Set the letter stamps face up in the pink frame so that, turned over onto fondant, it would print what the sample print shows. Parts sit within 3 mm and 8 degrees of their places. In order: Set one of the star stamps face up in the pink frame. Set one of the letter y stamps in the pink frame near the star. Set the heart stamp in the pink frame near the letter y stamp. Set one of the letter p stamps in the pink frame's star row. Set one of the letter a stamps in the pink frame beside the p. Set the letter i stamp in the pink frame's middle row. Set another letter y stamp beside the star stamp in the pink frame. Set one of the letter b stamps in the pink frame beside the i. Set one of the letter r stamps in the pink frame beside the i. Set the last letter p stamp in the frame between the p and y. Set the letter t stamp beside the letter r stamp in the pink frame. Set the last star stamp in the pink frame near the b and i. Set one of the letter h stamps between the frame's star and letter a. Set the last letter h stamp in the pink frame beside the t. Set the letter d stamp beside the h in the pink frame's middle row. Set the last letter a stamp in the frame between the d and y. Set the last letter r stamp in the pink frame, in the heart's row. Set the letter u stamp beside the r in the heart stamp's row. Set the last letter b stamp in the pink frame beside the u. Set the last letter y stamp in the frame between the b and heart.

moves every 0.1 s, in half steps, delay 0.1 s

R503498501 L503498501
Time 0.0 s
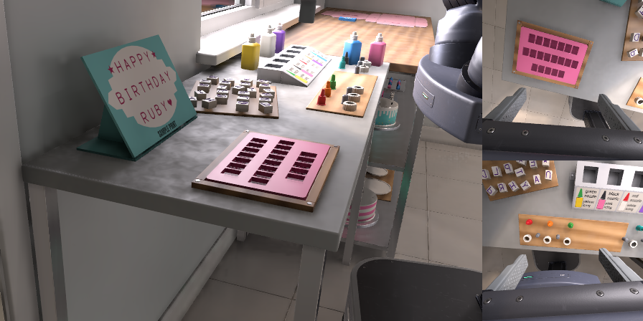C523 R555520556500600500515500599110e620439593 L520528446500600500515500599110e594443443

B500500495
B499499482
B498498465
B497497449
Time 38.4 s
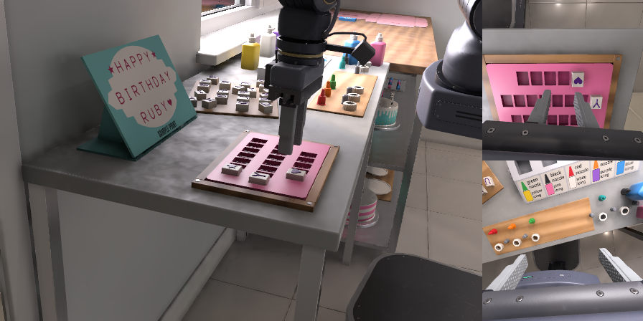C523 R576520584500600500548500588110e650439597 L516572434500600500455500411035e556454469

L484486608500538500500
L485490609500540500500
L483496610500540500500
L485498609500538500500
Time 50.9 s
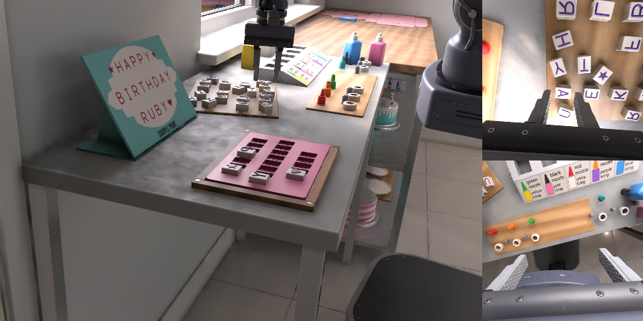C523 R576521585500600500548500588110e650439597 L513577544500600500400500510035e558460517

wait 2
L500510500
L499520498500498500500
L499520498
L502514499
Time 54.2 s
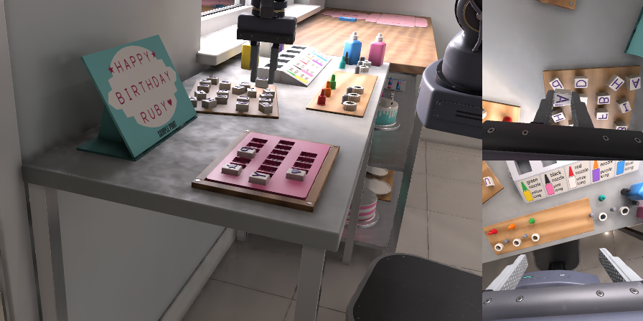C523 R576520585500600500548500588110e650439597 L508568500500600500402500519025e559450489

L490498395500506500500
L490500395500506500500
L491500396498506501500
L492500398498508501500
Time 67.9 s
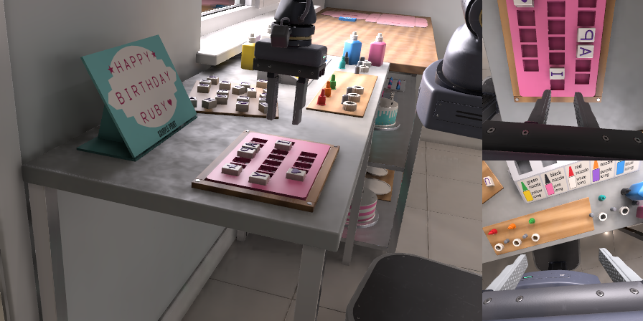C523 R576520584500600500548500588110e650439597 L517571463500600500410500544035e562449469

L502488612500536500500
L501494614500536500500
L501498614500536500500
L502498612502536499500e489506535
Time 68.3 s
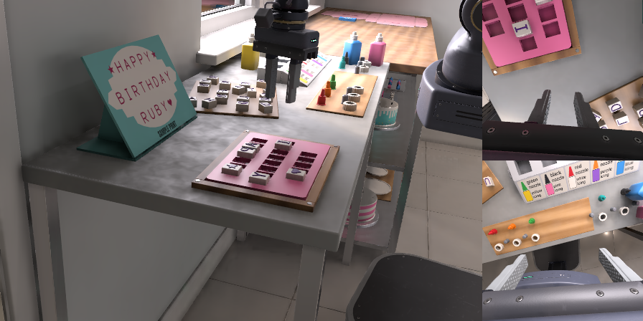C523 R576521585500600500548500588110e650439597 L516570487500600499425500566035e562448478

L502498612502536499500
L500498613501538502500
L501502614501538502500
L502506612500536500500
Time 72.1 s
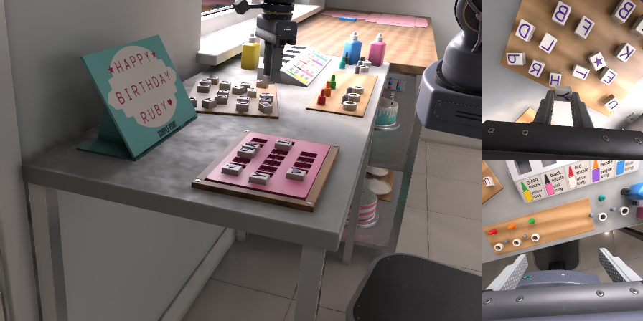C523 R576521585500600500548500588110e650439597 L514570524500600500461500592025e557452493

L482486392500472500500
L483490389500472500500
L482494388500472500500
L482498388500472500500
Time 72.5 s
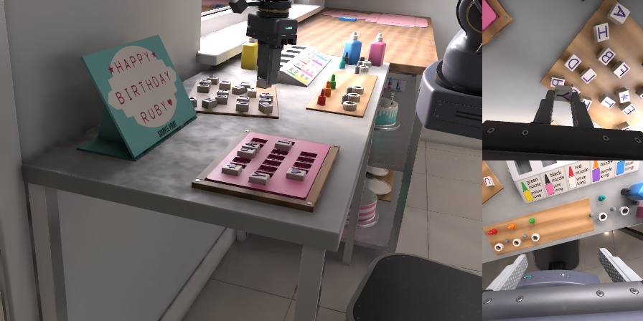C523 R576520585500600500548500588110e650439597 L511568502500600500443500582025e559450482

L481498390498472501500
L483498389498470501500
L483498389500470500500
L482498388500472500500
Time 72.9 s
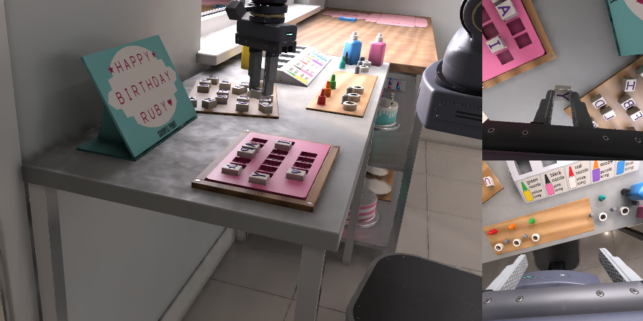C523 R576520585500600500548500588110e650439597 L506568479500600500427500569025e559451473

L480500389498472501500
L481502390498472501500
L482504392500472500500
L484508391500472500500
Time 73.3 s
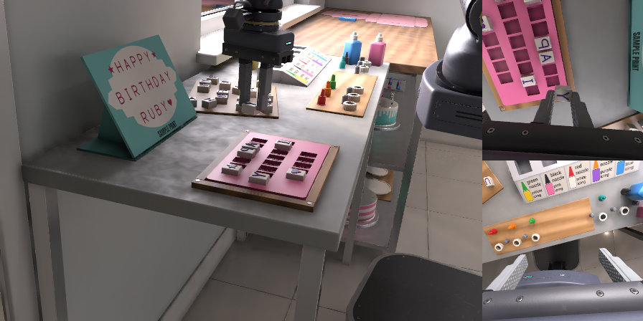C523 R576520584500600500548500588110e650439597 L502568455500600500415500552025e556455466

L485514397500474500500
L485518406498476501500
L489520427498482501500
L493522452498488501500
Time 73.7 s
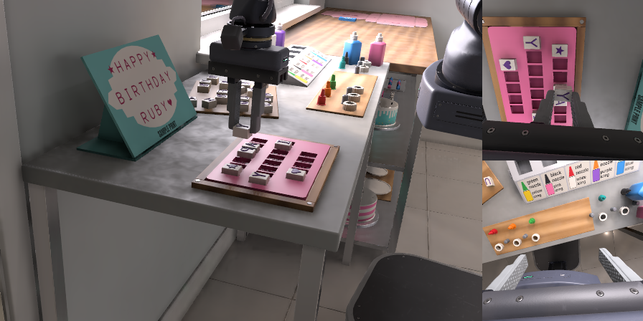C523 R576520584500600500548500588110e650439597 L499572434500600500407500536025e550462460

L497520477500492500500
L501512493
L502504499
hold
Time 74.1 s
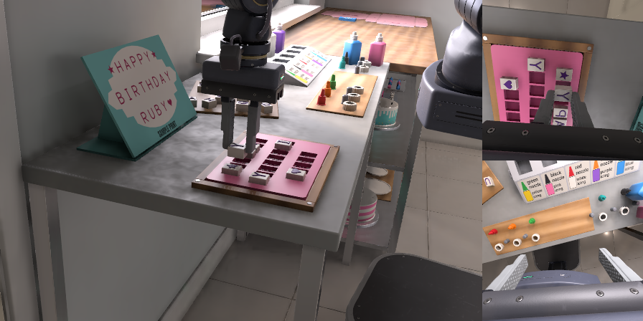C523 R576520584500600500548500588110e650439597 L498576429500600500405500531025e548464458

hold
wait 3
L504496503
hold
hold
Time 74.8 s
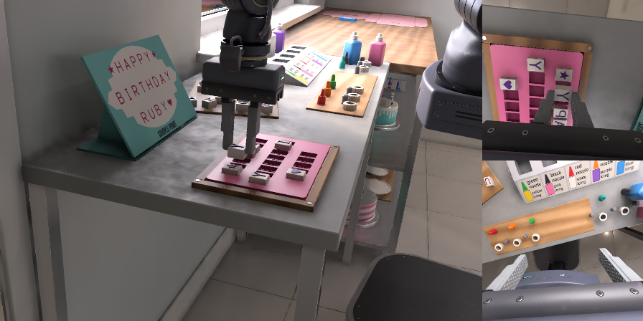C523 R576520584500600500548500588110e650439597 L498576430500600500405500531025e548464458

hold
L503510501
L503520501
L502520499
L500512500
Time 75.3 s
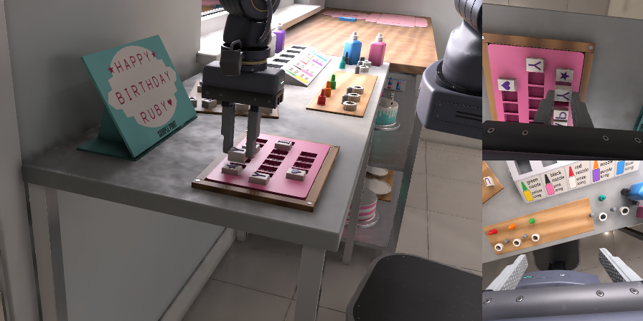C523 R576520584500600500548500588110e650439597 L498578430500600500405500531025e547466458

L503508501
L503506501
L503506501
L502506499
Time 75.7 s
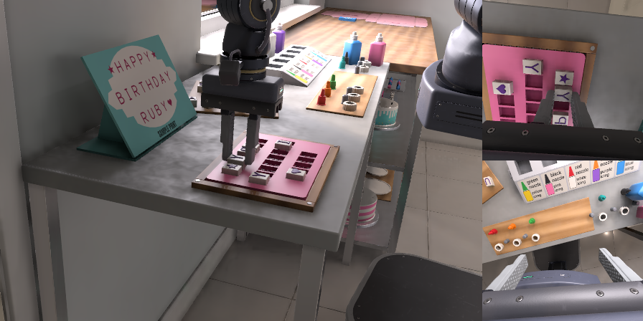C523 R576520584500600500548500588110e650439597 L498581430500600500405500531025e546467458

hold
hold
hold
L503498501500500500510
hold
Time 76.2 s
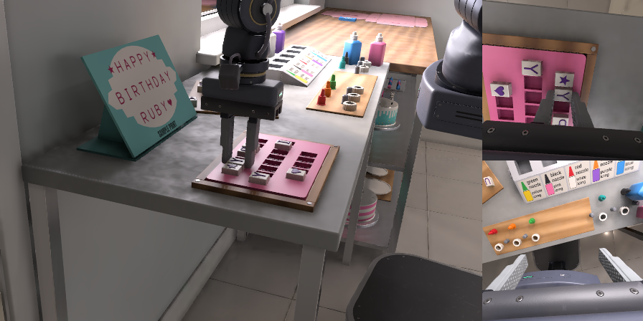C523 R576520584500600500548500588110e650439597 L498581429500600500405500531025e546468458

hold
hold
L501492502
L501480502
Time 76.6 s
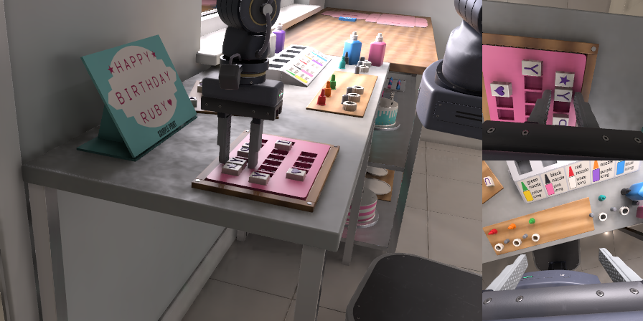C523 R576520584500600500548500588110e650439597 L498581430500600500405500531035e546467458

L501470506
L501464515
L501464536500496500500
L497464558501494502500e517472523
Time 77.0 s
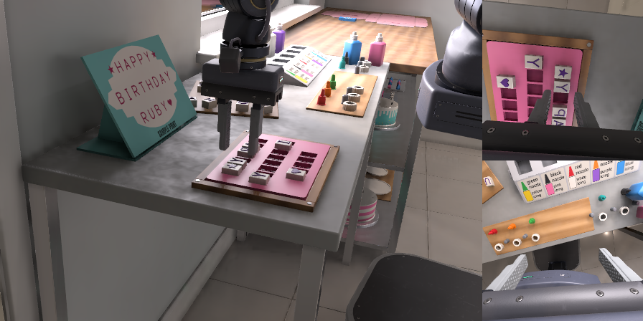C523 R576520584500600500548500588110e650439597 L497575433500600500405500530035e549463460

L493472578500492500500e513474529
L492476592500490500500e510478540
L490484602500490500500
L491490604500490500500
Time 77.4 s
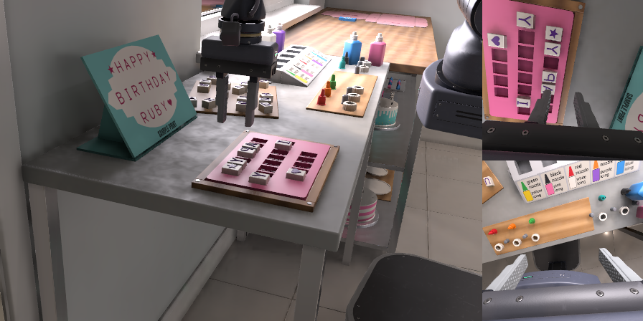C523 R576521584500600500548500588110e650439597 L496570448500600500403500525035e551459466

L491496604500490500500
L492498601500490500500
L492498601500490500500
L492498601500490500500
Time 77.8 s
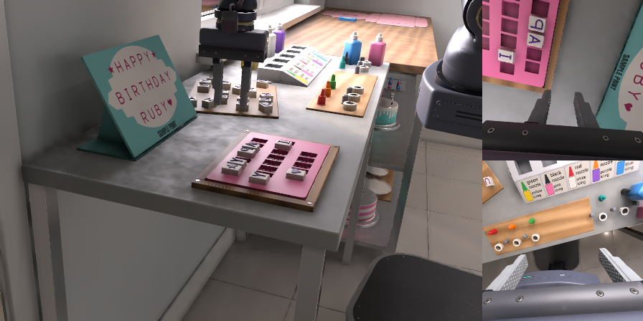C523 R576520584500600500548500588110e650439597 L493570473500600500401500516035e550457479

L492500601500490500500
L490500602501488502500
L490502602501488502500
L492506601500490500500
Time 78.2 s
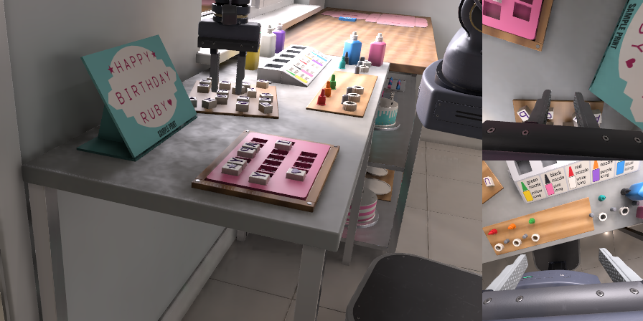C523 R576520585500600500548500588110e650439597 L491570494500600500400500508035e549459491

L491512595500492500500
L493518585500492500500
L494522566503492501500
L498524544
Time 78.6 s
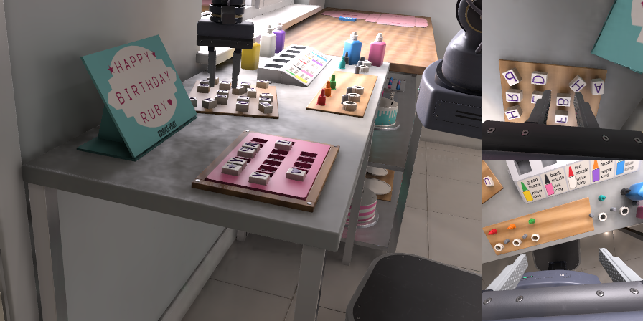C523 R576521585500600500548500588110e650439597 L489574512500600500400500502035e547464502

L499520523501498502500
hold
L501502502500500500500
hold
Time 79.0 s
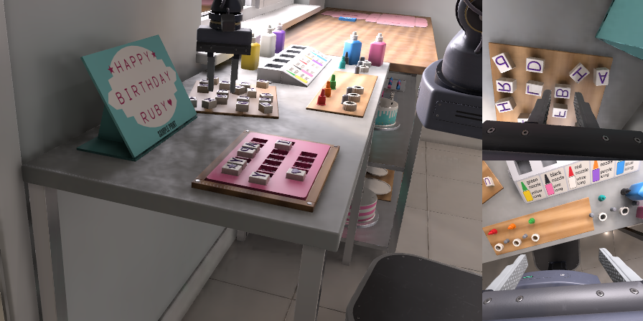C523 R576520585500600500548500588110e650439597 L488577516500600500400500501035e546466504

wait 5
L501508497
L503518496
L502520499
L503514501
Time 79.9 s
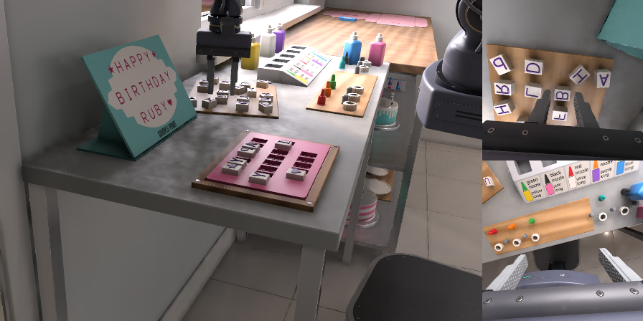C523 R576521585500600500548500588110e650439597 L488579515500600500400500501035e545467504

L502508499
L502504499
hold
hold
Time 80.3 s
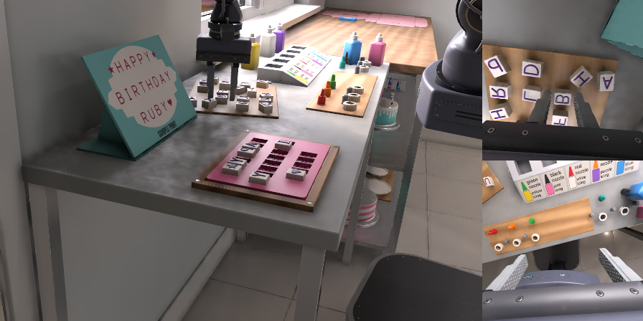C523 R576520585500600500548500588110e650439597 L488581515500600500400500501035e544468505

hold
L502498499500500500481
hold
hold
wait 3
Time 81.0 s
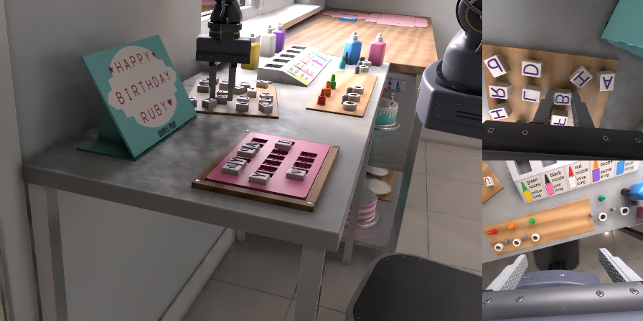C523 R576520585500600500548500588110e650439597 L488581515500600500400500501025e544468504

L502494499
L502486499
L502476499
L503468501
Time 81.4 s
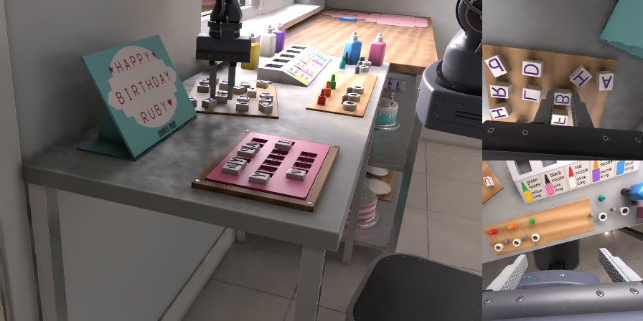C523 R576521585500600500548500588110e650439597 L488579515500600500400500501025e545467504

L504464495
L509462486500502500500
L519464467500504500500
L529468447500508500500
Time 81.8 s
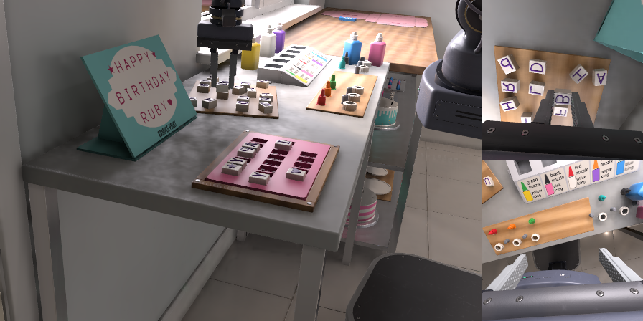C523 R576521585500600500548500588110e650439597 L489572513500600500400500502025e549461501

L537476429500510500500
L544486416500512500500
L548492410500514500500
L550496406499514498500
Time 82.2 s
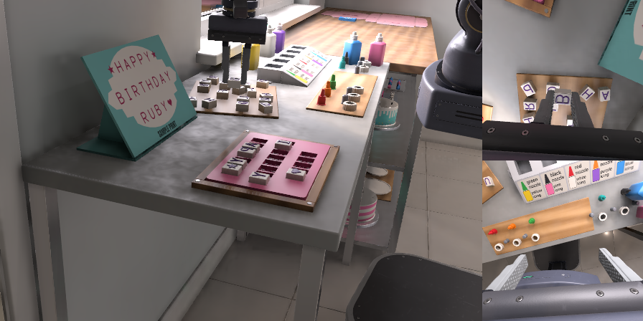C523 R576521585500600500548500588110e650439597 L497568498500600500400500510025e554454490

L550498406499514498500
L550498406500514500500
L549500409500514500500
L548502407500514500500
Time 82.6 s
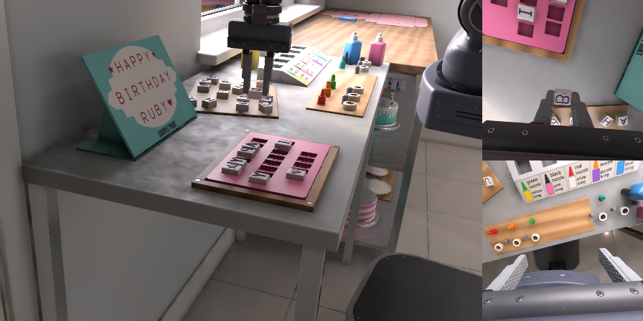C523 R576520585500600500548500588110e650439597 L506568481500600500402500519025e558451480

L546508411498514501500
L542516421498512501500
L534524439499508498500
L522530459499506498500
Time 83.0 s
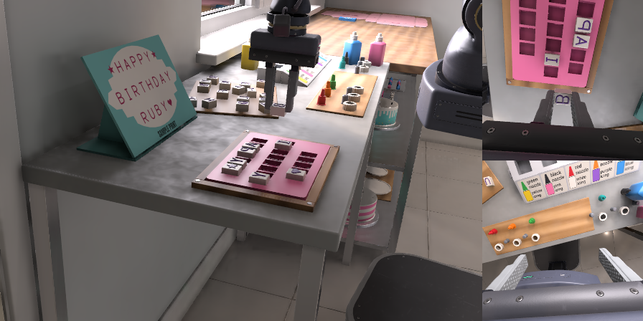C523 R576520584500600500548500588110e650439597 L517571461500600500404500529025e562449469

L513528477
L507518492
L504506498501500502500
hold
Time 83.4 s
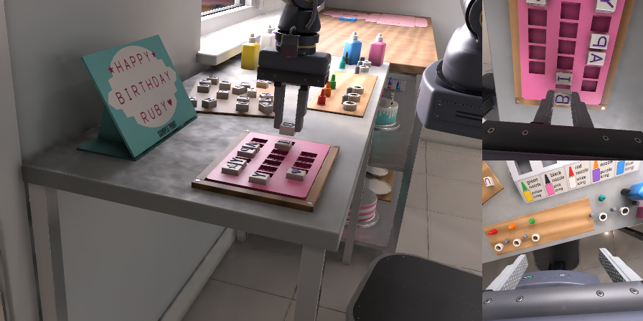C523 R576521584500600500548500588110e650439597 L519576456501600500405501531025e560451468

hold
hold
L501508502
L504518503
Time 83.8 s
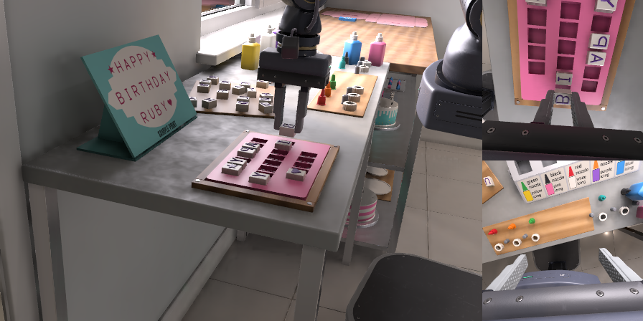C523 R576520584500600500548500588110e650439597 L519577456500600500405500531025e559452468

L503520501
L503514501
L501508502
L501506502
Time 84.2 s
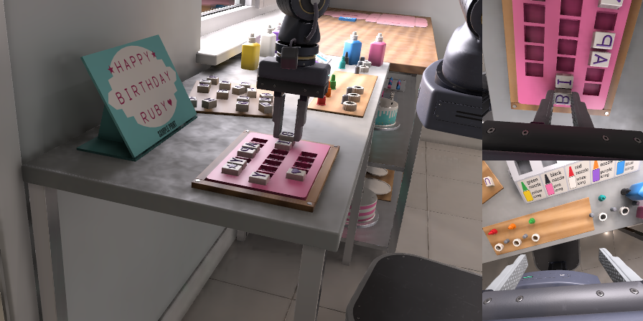C523 R576520584500600500548500588110e650439597 L519580457500600500405500531025e557454468

L502506499
L502506499
hold
L503500501
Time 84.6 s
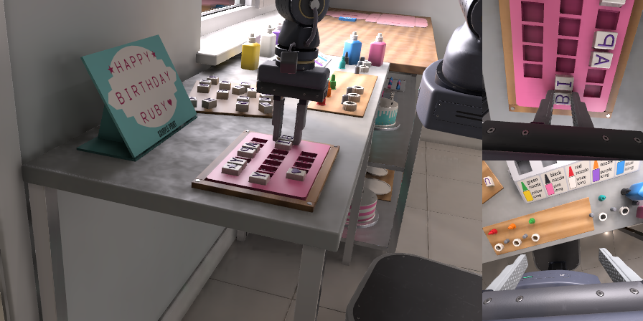C523 R576520584500600500548500588110e650439597 L519581457500600500405500531025e556454468

hold
hold
L502500499500500500510
hold
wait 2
